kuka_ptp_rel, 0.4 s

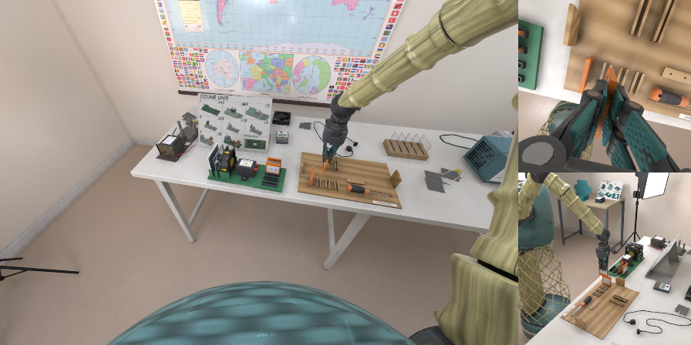R joints 138 21 6 103 -33 -39 33, 745 -329 187, 1 0 -100, -28 -96 0, 7. Torso joints 803. Camera 131 -5 733, 70 -4 -72, -5 -100 0

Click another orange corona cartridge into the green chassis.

PTP_REL {A1 3.00, A2 -7.69, A3 -0.32, A4 -0.45, A5 10.49, A6 -1.66, A7 19.08}
GRIP(0.3)
